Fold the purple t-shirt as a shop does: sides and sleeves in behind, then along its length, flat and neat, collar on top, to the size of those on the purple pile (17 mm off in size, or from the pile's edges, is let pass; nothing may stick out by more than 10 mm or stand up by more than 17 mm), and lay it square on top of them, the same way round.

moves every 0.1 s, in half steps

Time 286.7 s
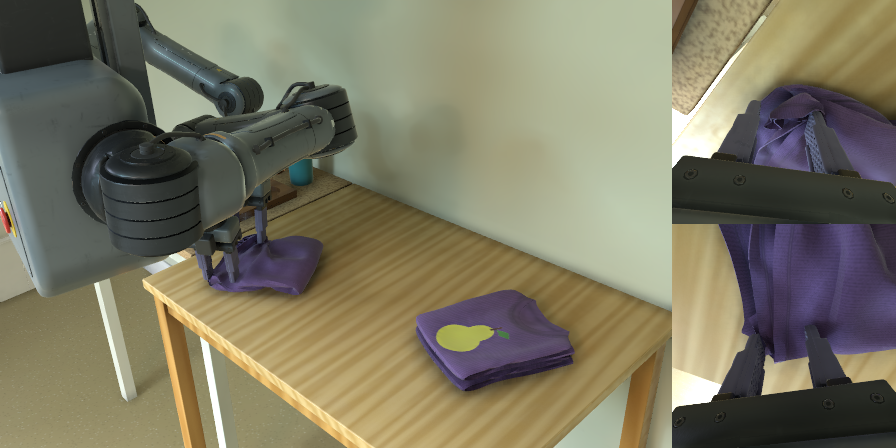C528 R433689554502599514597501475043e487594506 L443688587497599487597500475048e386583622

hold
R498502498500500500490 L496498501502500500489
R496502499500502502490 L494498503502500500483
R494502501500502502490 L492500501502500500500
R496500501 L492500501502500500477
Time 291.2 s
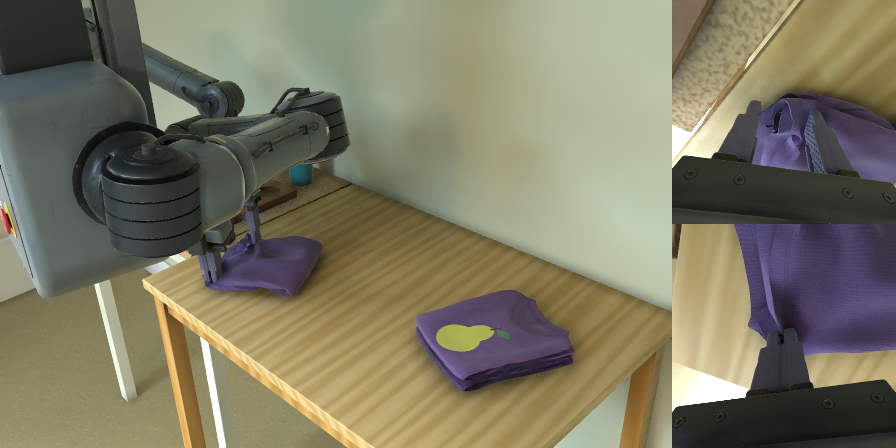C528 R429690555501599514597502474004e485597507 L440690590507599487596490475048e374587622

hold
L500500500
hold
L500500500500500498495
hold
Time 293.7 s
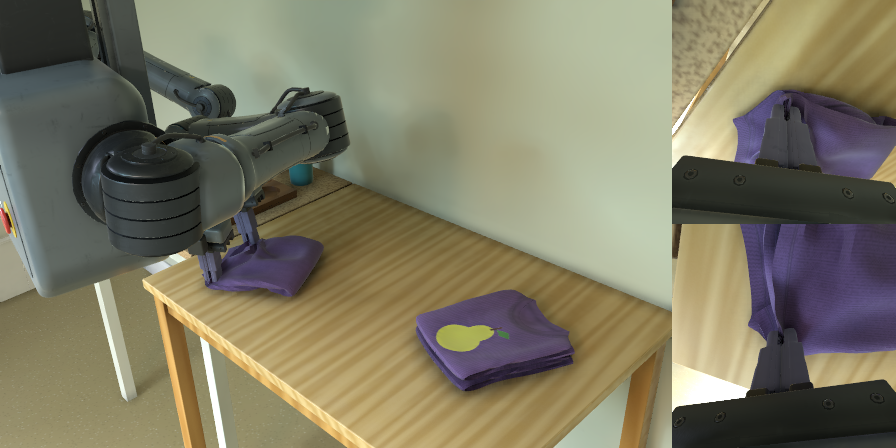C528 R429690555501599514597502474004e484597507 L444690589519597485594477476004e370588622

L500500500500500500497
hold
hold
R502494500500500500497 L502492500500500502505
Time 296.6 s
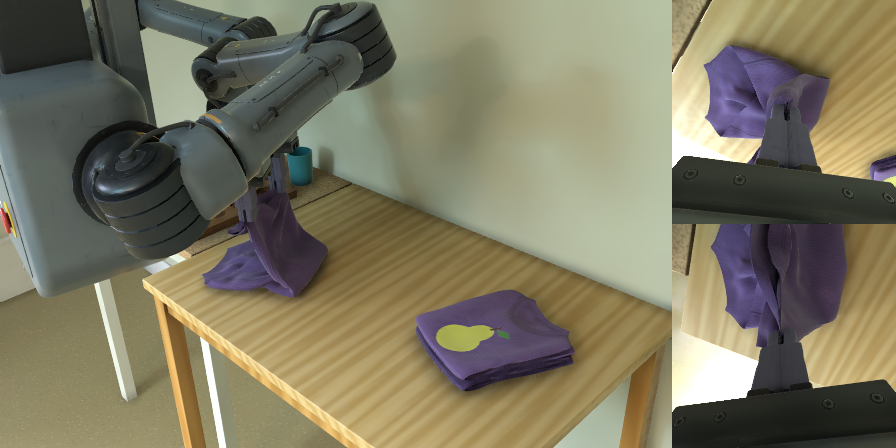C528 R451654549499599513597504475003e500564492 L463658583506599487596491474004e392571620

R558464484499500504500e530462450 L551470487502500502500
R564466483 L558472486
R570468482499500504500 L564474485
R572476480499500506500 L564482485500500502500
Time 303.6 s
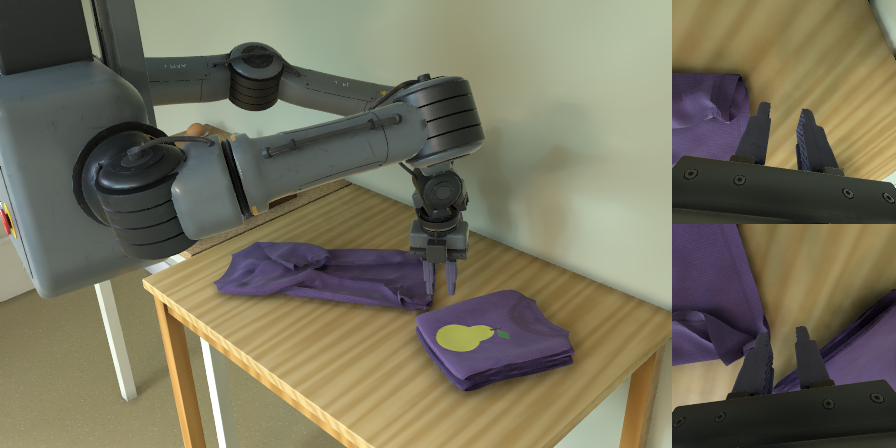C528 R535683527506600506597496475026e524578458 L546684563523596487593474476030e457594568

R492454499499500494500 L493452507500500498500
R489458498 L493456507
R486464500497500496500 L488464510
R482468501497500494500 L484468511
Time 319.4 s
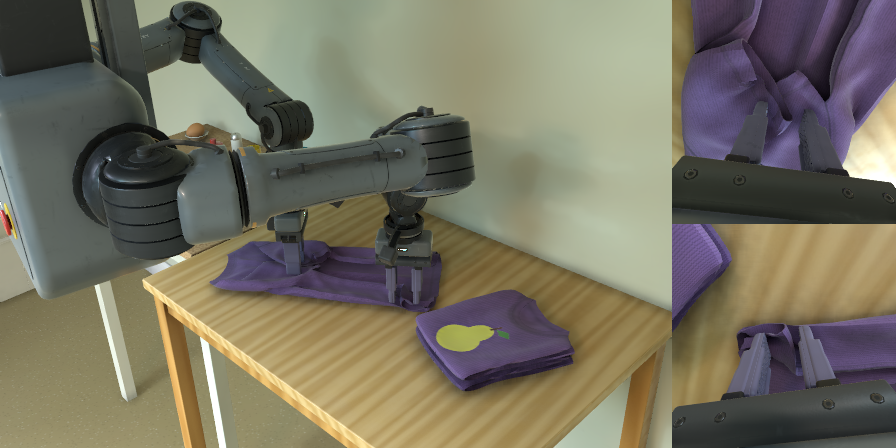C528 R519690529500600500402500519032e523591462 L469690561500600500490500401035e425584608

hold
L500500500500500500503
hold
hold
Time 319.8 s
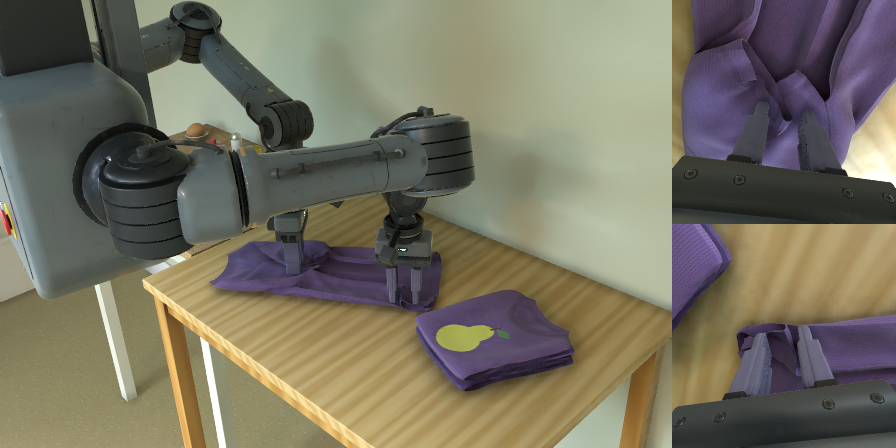C528 R519690529500600500402500519030e523591462 L469690561500600500490500401033e425584608

hold
hold
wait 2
R502504500 L500500500500500500495
R502506500500500500495
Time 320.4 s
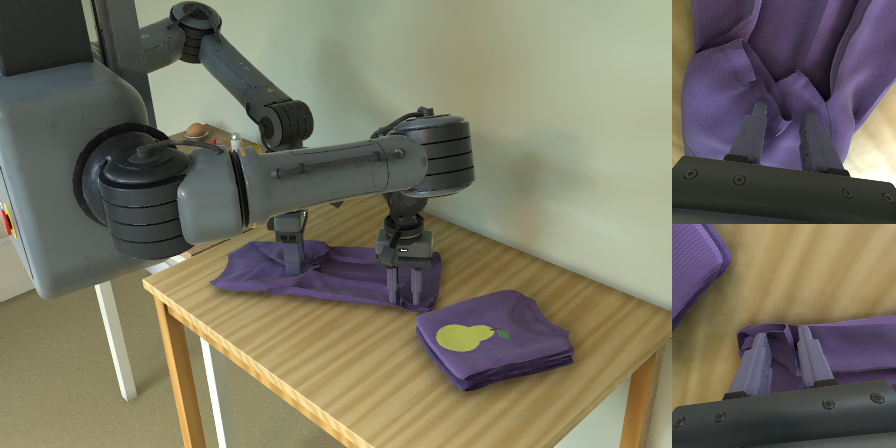C528 R519691529500600500402500519030e523591462 L469690561500600500490500401036e425584608

L500500502
R496500501 L501500504
R494500501500500500495 L501500506500500498495
R494500501 L501500506
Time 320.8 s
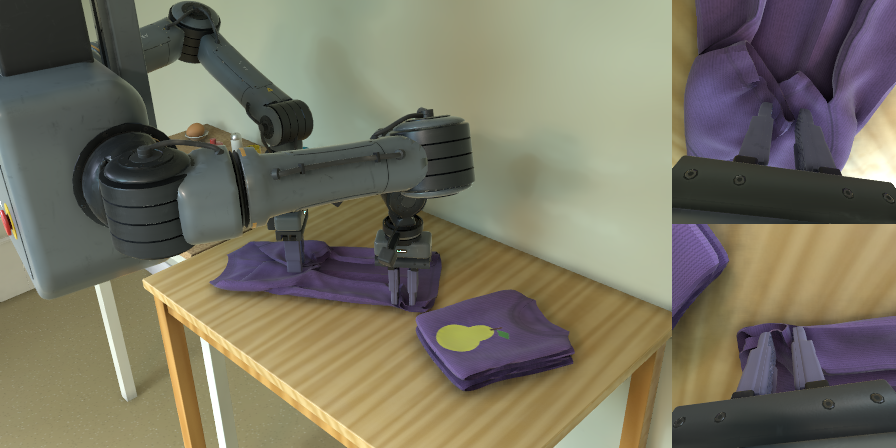C528 R519691529500600500402500519021e523592462 L469690562501600500490500401026e425584608

R496500501500500500495 L499500506500500500495
R496500501 L501500506
R496500501500500500495 L501500506500500500495
R496500501 L501500506
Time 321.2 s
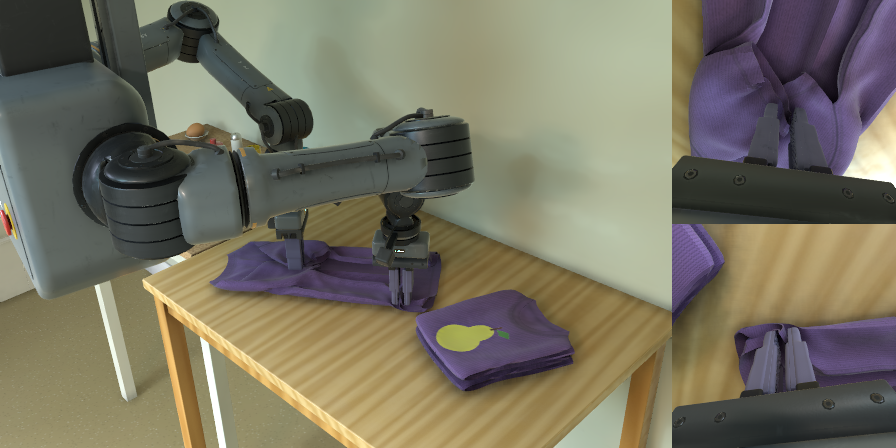C528 R518691529500600500402500519011e523592462 L469690563501600500490500401016e424584609

R496500501500500500497 L501500506500500500495
R494500501 L501498506
R494500501500500500497 L499498506500500500497
R496500501 L499500504
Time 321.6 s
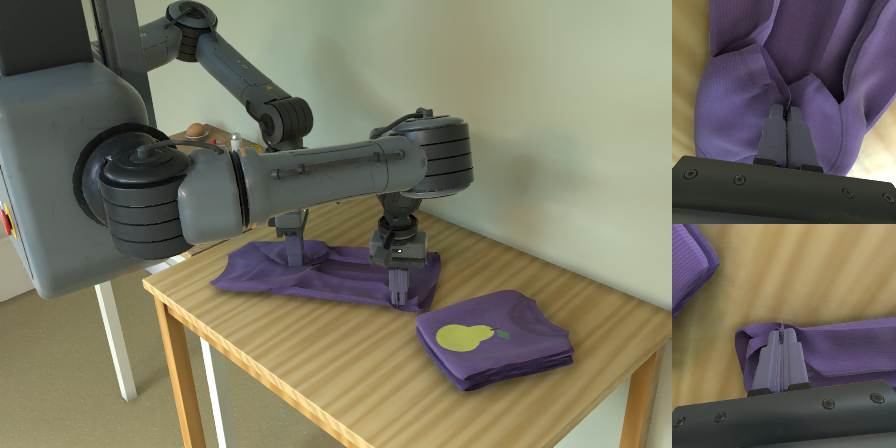C528 R517691529500600500402500519003e523592463 L469690565501600500490500401006e423584609

L500502502500500500497
R498500500
hold
R500500500500500500505
hold
L500500500500500500505
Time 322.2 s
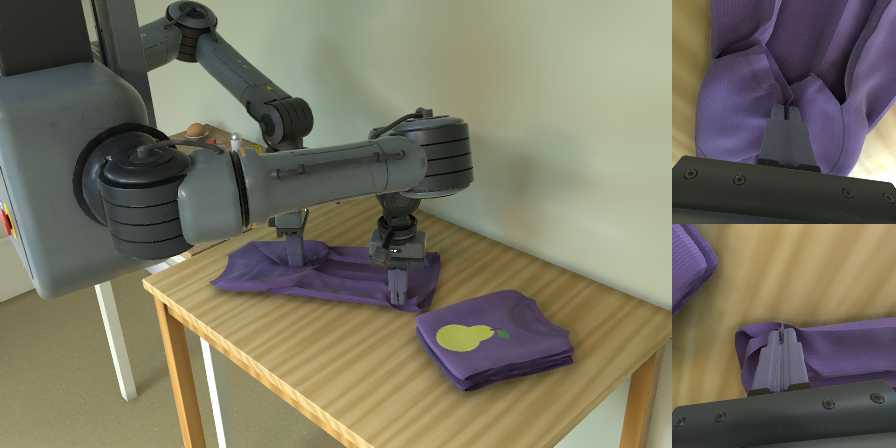C528 R516691529500600500402500519003e523592463 L469690565501600500490500401003e423584609

hold
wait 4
R500496500500496500500 L500492502500502500500
R502492502500490500500 L498486502e498484500
R506488501500486500500 L497480505500502500500
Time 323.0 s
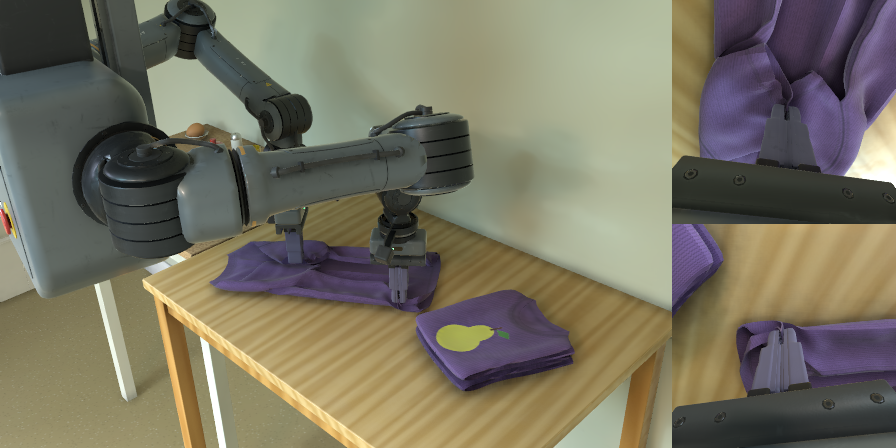C528 R517689530500600500401500514003e523591463 L469688565501600500489500401003e423582610

R506486501500482500500 L497476507
R506484499500480500500 L497472507500504502500
R506482501500478500500 L497470507
R508482501498480500500 L497472507500504500500
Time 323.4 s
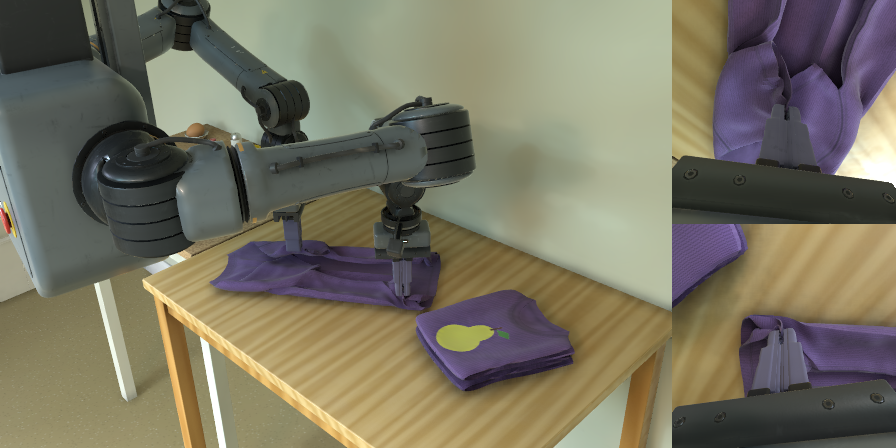C528 R518686530500600500400500499003e523588462 L468682566500600500486500401003e421578610

R508484501498482500500 L495474507500504500500
R504486501500484502500 L497478505
R504490501500488500500 L498484502500502502500
R502494500500494500500 L500492502
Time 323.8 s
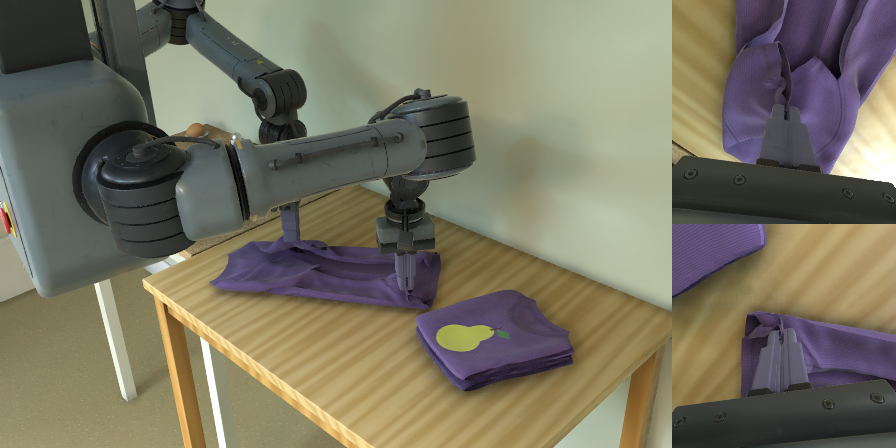C528 R520683530500600500401500489003e523585463 L467677567500600500484500401003e419575611

R500498500
hold
hold
R504498499500492500500 L497494505500502498500
R508496499500482500500 L495486507498504498500
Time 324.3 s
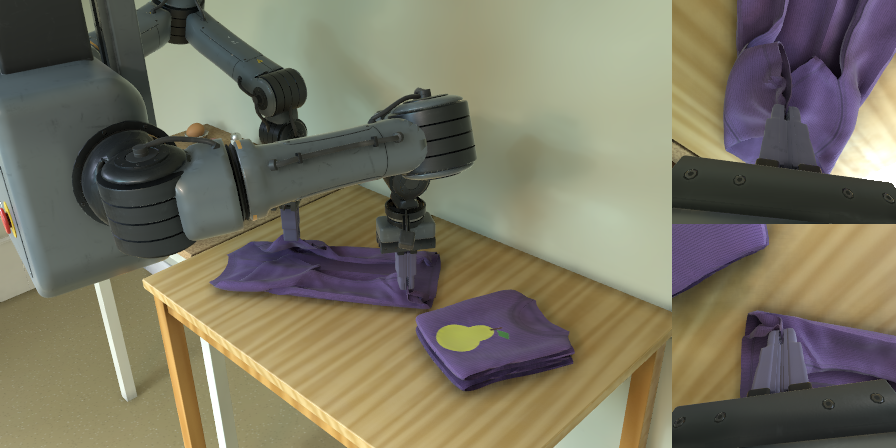C528 R520683530499600500401499486003e523585462 L467677568500600500484500401003e418575611

R510496498498480500500e499482504 L495484509
R512496498498478500500e495482509 L495484509498504500500
R512496500498476500500e495490509 L494484511496504501500
R512498500496474501500 L492482514496504501500
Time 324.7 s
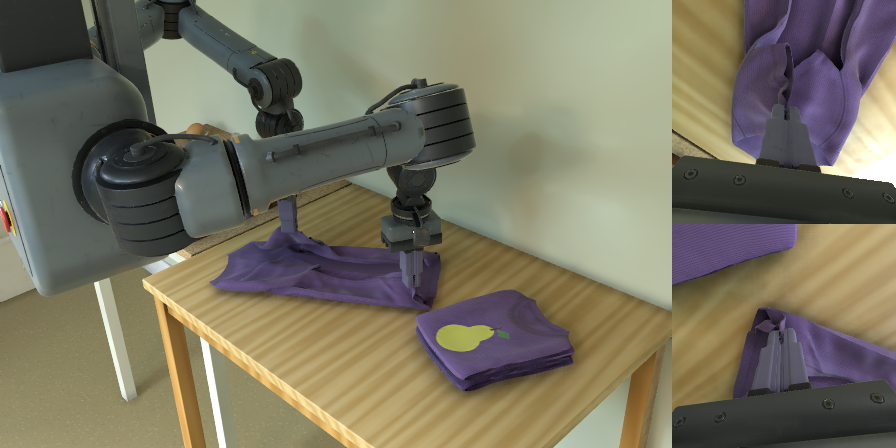C528 R522682529499600498405499469003e522582464 L466673570500600498481498402003e414573613

R512498500496474501500 L493480515498506500500
R513496502498472500500 L494480515498506500500
R513498504498470500500 L494482515496506501500
R512500508496468501500 L495482517496506501500
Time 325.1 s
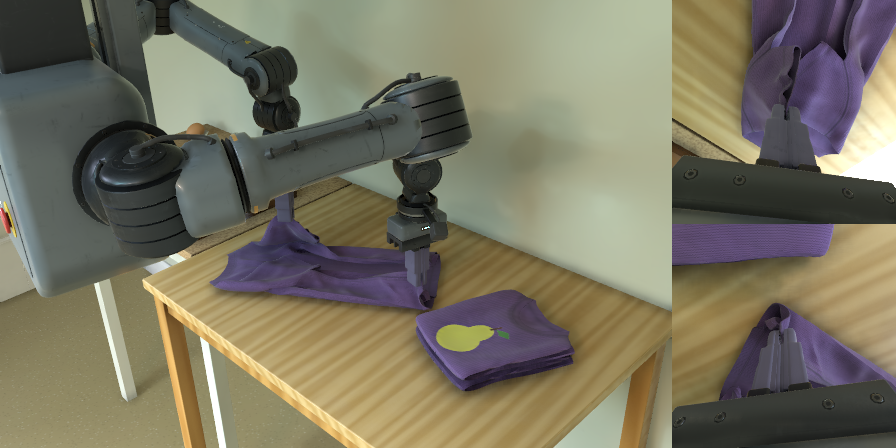C528 R525682530499600496414497450003e521581466 L465669573500600496477496403003e409571615

R512502510494468503500 L493482519496506501500
R512502510492470503500 L494482521496506503500
R512504512492470501500 L496482523496506503500
R513506514492470501500 L496482523496506501500
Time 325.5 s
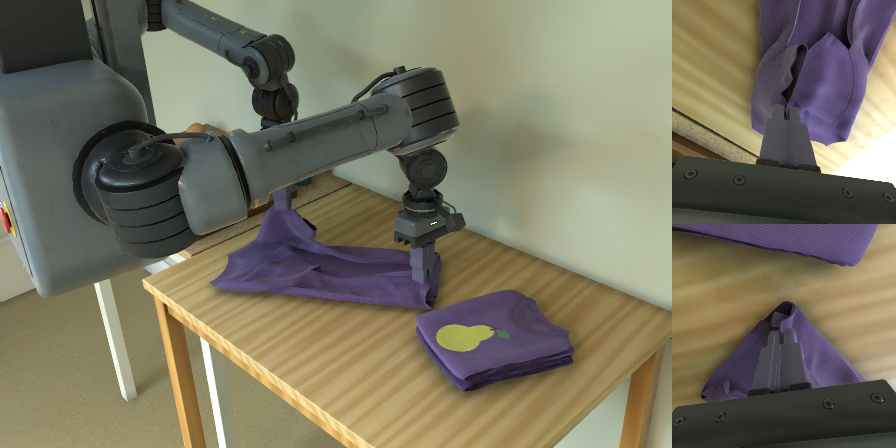C528 R528682532499600491428493431003e518580473 L463665578498600493472492404003e405569616

R511508514490470504500 L496486523496508501500
R511512514490470504500 L497488521496508501500
R511512514490474502500 L497490521496506501500
R508510513490478500500 L497492519496506503500
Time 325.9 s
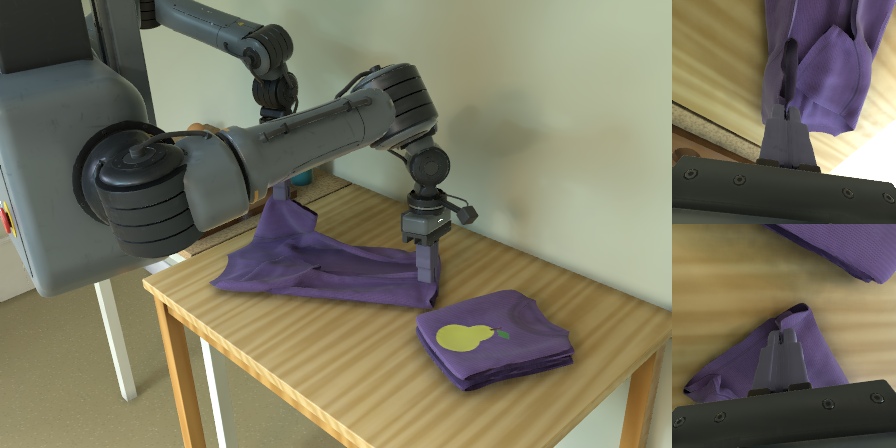C528 R530684535499599483445485418003e511582483 L463662583497599490467489406003e401569617

R506510513492480499500 L499494518496504503500e496490499
R506512511492482499500 L501496516496504501500
R504514511490484500500 L501496516496504501500
R502514512490486500500 L499496516496504503500
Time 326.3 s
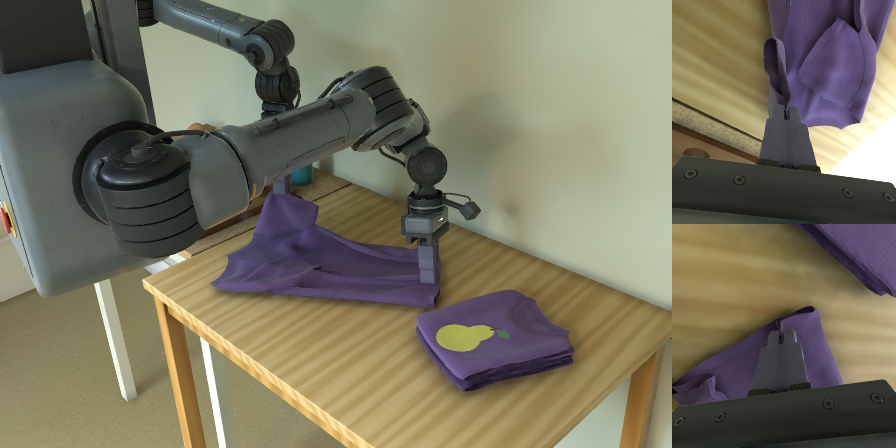C528 R531687538502597476457479412003e504587493 L463661586496599487464486408003e400567617

R502514512492486499500 L498496514496504503500
R504514511494486499500 L500498512496504501500
R504512510494488499500 L502500510
R502510510494490501500 L502500510498502500500
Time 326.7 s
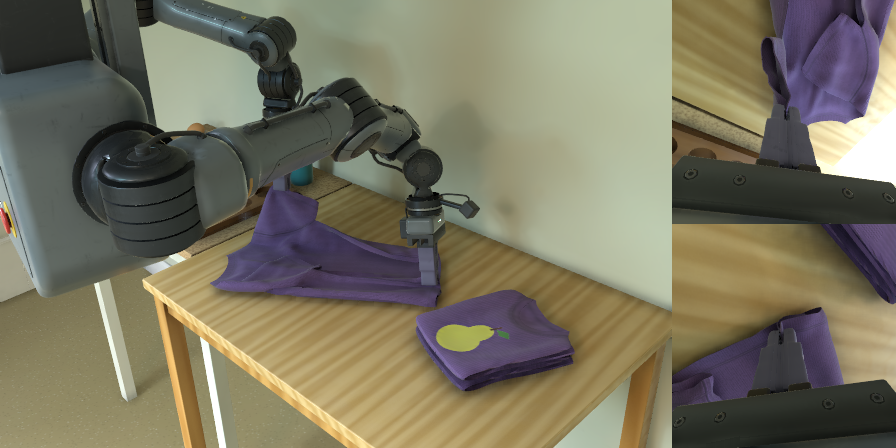C528 R532690540505596471466474410003e495593500 L463661589494599485462484409003e399567617

R499506506 L501500506
hold
R502500500
hold
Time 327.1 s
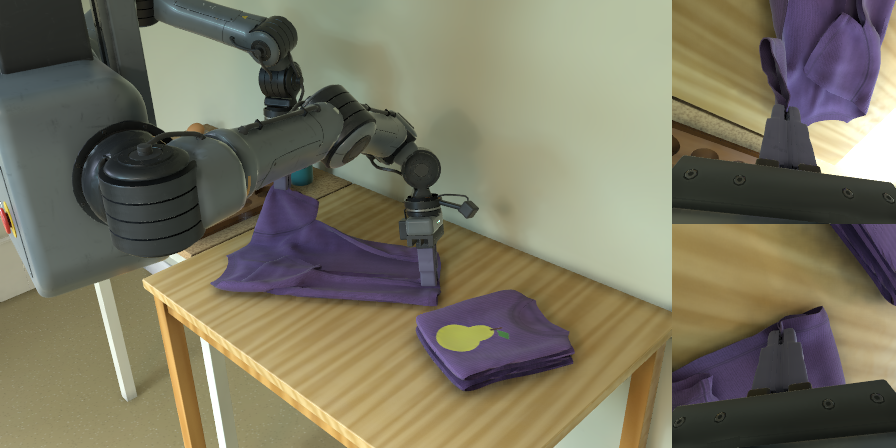C528 R532691541505595470468473409003e492595502 L463661590494599484462483409003e399567617

hold
hold
hold
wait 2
R500500502502498500513
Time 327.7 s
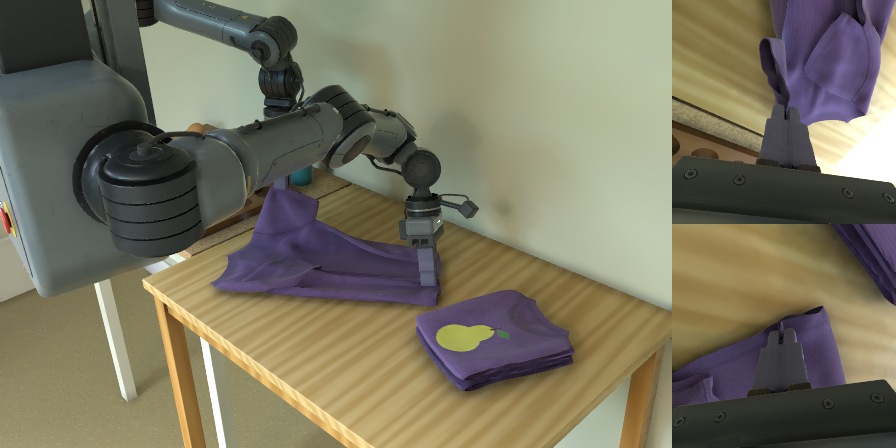C528 R532691541505595470468473409003e492595502 L463661590494599484462483409003e399567617

R503500504504498499525
R503502506506498497500
R503502508510494496500
R502500512515492495500
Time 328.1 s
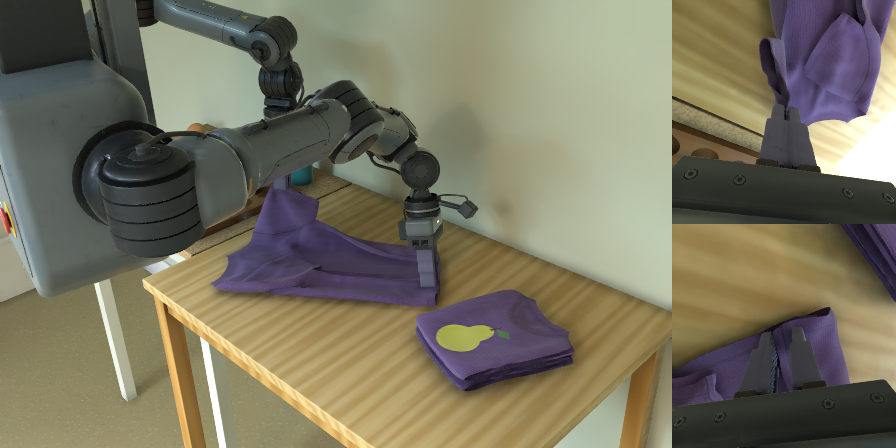C528 R532691542507596475470478407025e497592499 L463661590494599484462483409003e399567617

R502498514517494495503
R502500514514496498500
R500500514510496498500e517500483
R500502514508496499500e512508488
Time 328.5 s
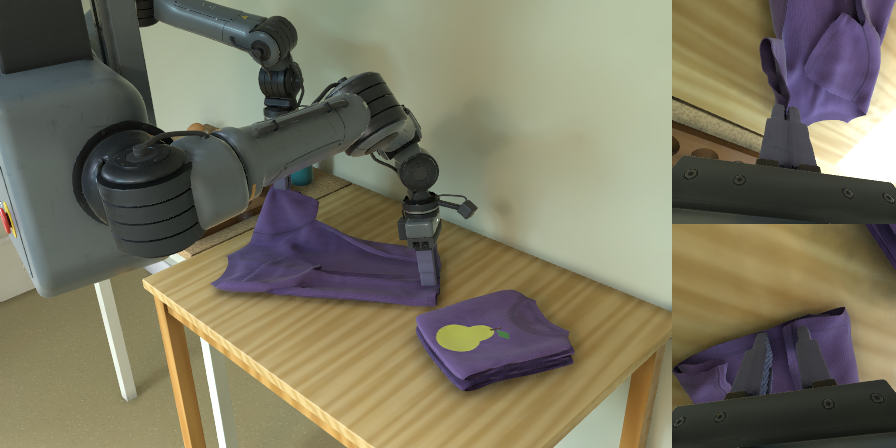C528 R533691545511598485474488404028e503588493 L463661590494599484462483409003e399567617

R502502514508496499500
R504502513508496499503
R503500516510496498500
R501500516510494498500
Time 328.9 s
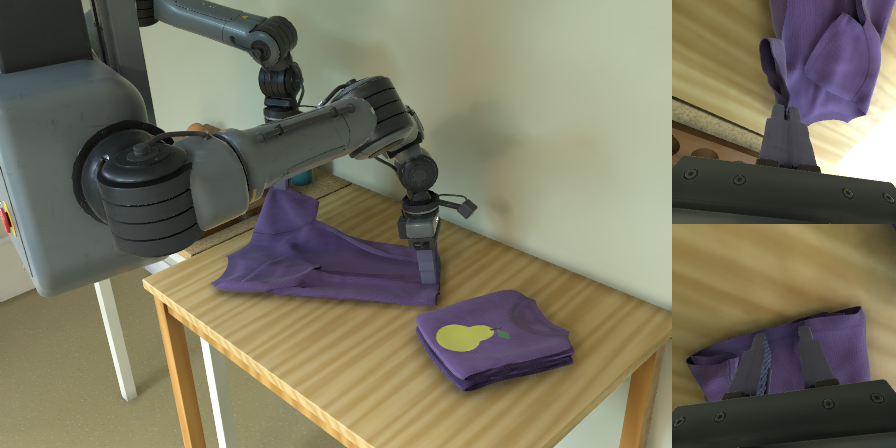C528 R533691549512599492477495403031e505589491 L463661590494599484462483409003e399567617

R501500518510494498500
R503500520512494498500
R502496522512494498500
R499492520508496497503
